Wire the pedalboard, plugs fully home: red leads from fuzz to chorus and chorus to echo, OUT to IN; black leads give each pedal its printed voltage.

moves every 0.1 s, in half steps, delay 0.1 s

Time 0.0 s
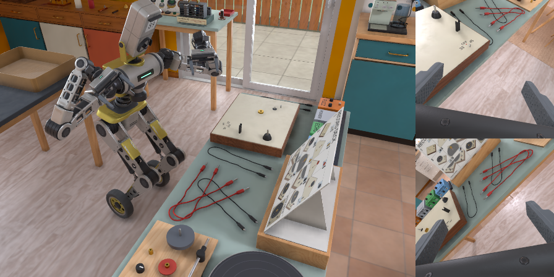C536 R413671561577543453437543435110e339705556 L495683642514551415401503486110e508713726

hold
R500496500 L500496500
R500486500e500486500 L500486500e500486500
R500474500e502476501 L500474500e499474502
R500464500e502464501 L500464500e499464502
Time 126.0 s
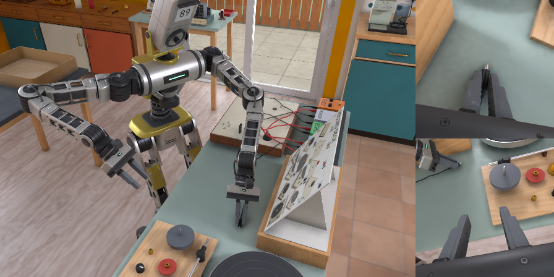C536 R445696460571564470460500408041e347647514 L526737452488577437402500519010e544670554

L514438525500486500500
L527440547500474500500
L535452560502468501500e552430539
L539464568502464501500e545444540
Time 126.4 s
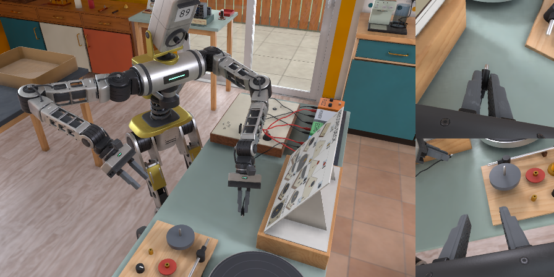C536 R445696460571564470460500408041e347647514 L529725457495576436400500509010e552658558

L540470571500462500500
L538468570500462500500
L538468570500462500500
L542470571502462501500
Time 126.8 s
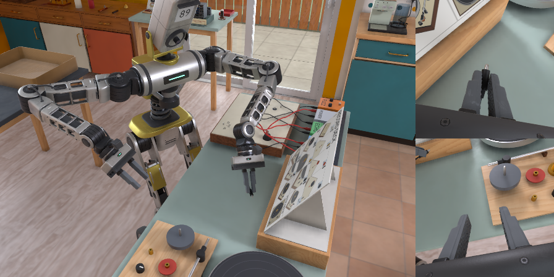C536 R446696460571564470460500408041e347647514 L537718473512576436402500481010e561649567

L546476575502462501500e528476545
L551482581500462500500
L559490588501464498500
L564496590503464499500
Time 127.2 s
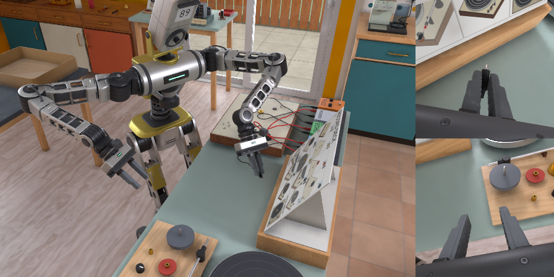C536 R445696460571564470460500408041e347647514 L545712487527576441410499457010e568645578

L568500592502464501500e525494563
L567500594502464501500e522492566
L565500593502464501500
L565500593503466499500
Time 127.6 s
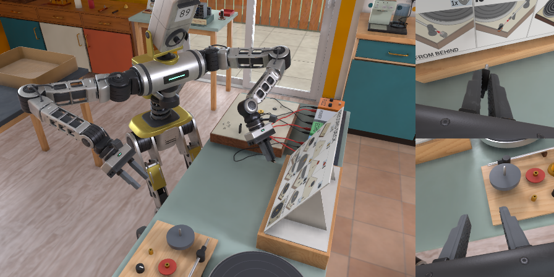C536 R445696460571564470460500408041e347647514 L561711510544576452427499432010e574644593

L565500593501468498500
L563502594500470500500e509504583
L561504593502476501500e504504587
L559504593502482501500e496510595
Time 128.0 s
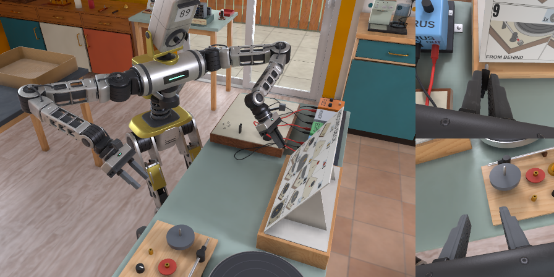C536 R446696460571564470460500408041e347647514 L575711531554576465446499416010e577645611

L559506593500486500500
L557504592501490498500
L557504594501490498500
L557504592500490500500
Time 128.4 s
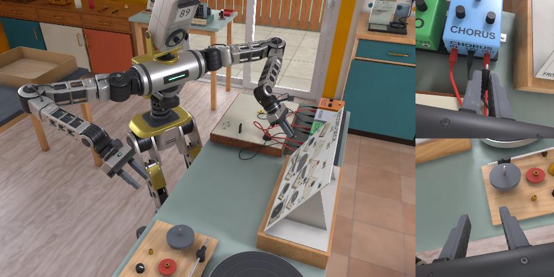C536 R446696460571564470460500408041e347647514 L588712552558577471455500411010e574649635

L555506591500492500500
L555506593500494500500
L552506594500496500500
L550506596e431532576
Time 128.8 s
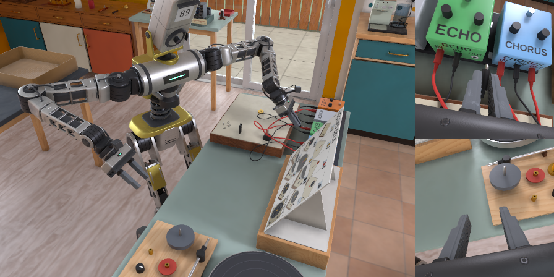C536 R445696460571564470460500408041e347647514 L600713573559577475461500408010e563656658

L547508597e427532569
L545508596501498498500e432524556
L546512594e438518545
L545520590
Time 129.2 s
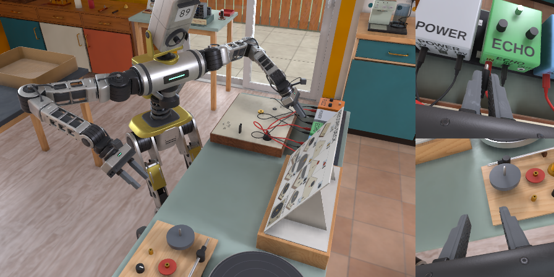C536 R445696460571564470460500408041e347647514 L609714592559577475462500408010e547662673

L537540565
L527558536
L517556513
L507542503
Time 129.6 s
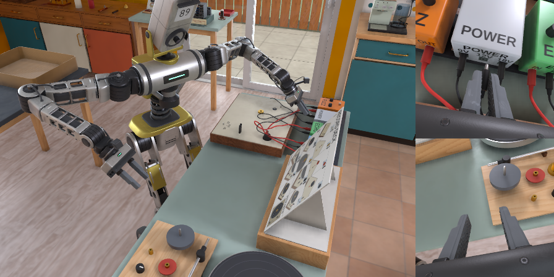C536 R445696460571564470460500408041e347647514 L618723609560576476462500407010e541663677

L502522501
hold
hold
hold
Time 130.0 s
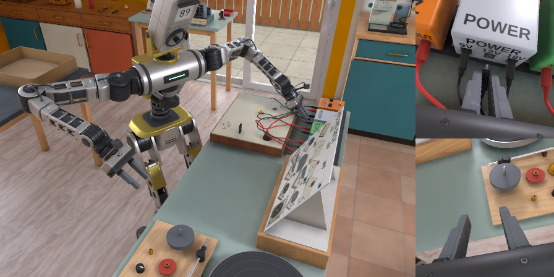C536 R445696460571564470460500408041e347647514 L619729610560576476462500407010e543663676

hold
L501500498
L505500498
L510500497
L510500495
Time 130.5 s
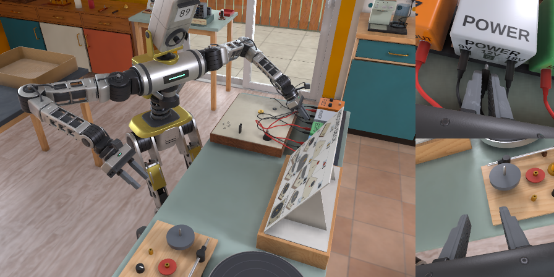C536 R445696460571564470460500408041e347647514 L620729609560576476462500407010e543663675

L508500495
L508500495
L510500497
L510500497
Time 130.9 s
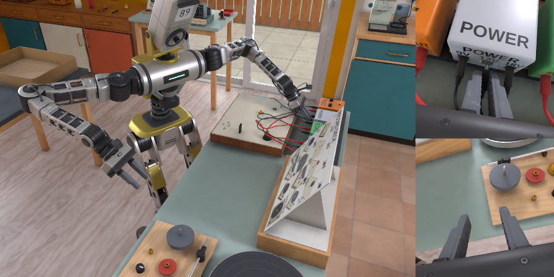C536 R445696460571564470460500408041e347647514 L622729608560576476462500407010e545662674

L510500497
L512500496500500500500
L513500494
L515500495
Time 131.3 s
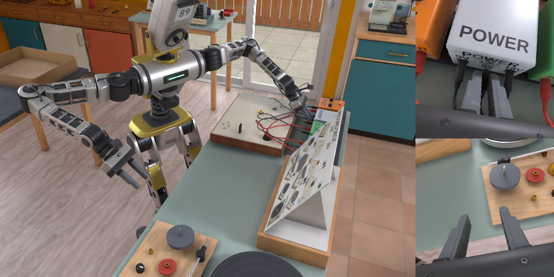C536 R445696460571564470460500408041e347647514 L623729608559577476462500407010e547662673

L517500494
L520500493
L515500493
L515500495
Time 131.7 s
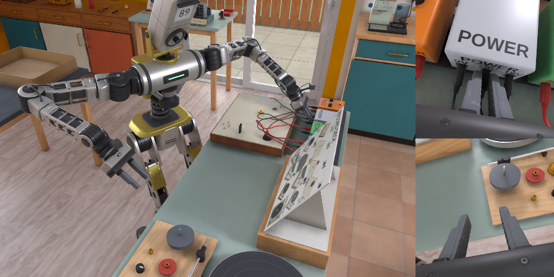C536 R445696460571564470460500408041e347647514 L624729607559577476462500407010e548661672

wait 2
L508500496499500497500
L503500499500500500511e494508504
L500500500e497506501
L500500500e500500500
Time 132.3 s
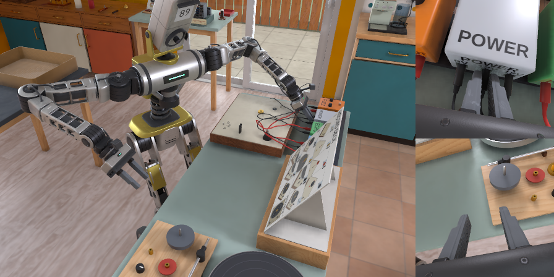C536 R445696460571564470460500408041e347647514 L624729607558578476462500407021e548662672

hold
L500496500
L496480500
L490458503500500500503
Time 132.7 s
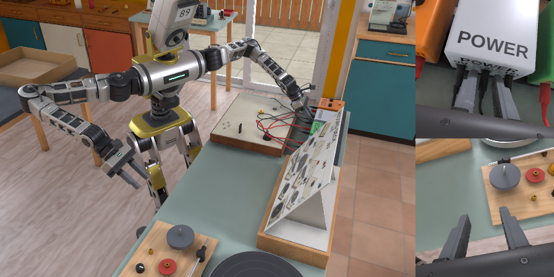C536 R445696460571564469460500408041e347647514 L624729607559578476462500407021e548662672

L485438505
L478424507500500500511e469508520
L460424504499500497500
L444430502498500495516
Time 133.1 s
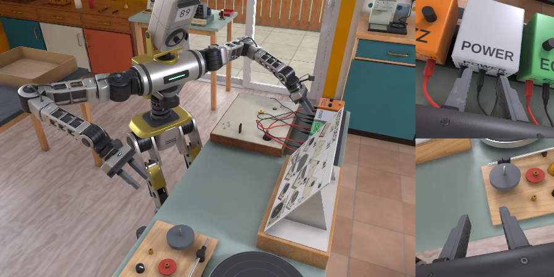C536 R445696460571564469460500408041e347647514 L622718608559577476462500407035e542663676

L429440501498500493500
L423450499496500492513
L428458499496500492500e445514522
L438464500498500495505
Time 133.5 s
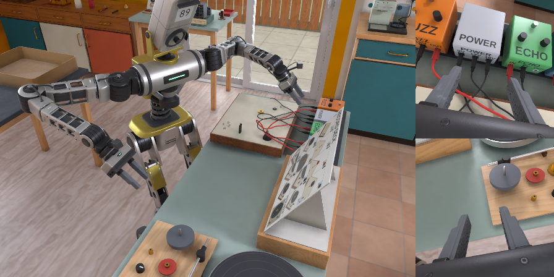C536 R445696460571564469460500408041e347647514 L606702608563574475462500407065e531664682

L453474499497500497500
L468484499
L485492499499500497500
hold
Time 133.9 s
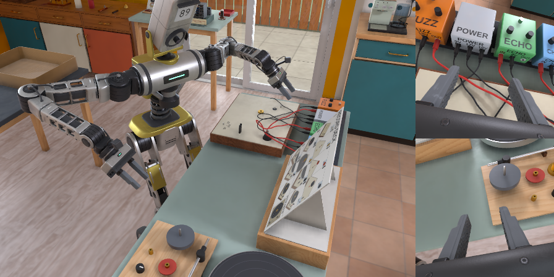C536 R445696460571564469460500408041e347647514 L595695608565571473462500407070e523666684

L500500500
hold
hold
hold
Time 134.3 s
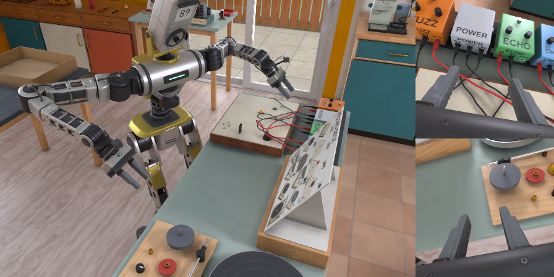C536 R445696460571564470460500408041e347647514 L595695608566570473462500407070e522666684

hold
hold
hold
hold
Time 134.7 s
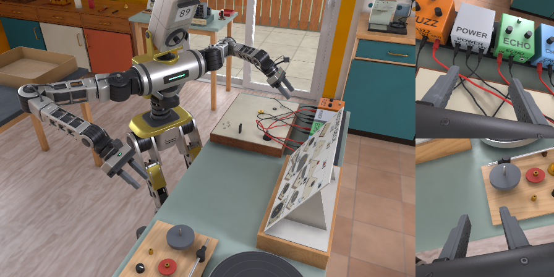C536 R445696460571564470460500408041e347647514 L595695608566570473462500407070e522666684

done
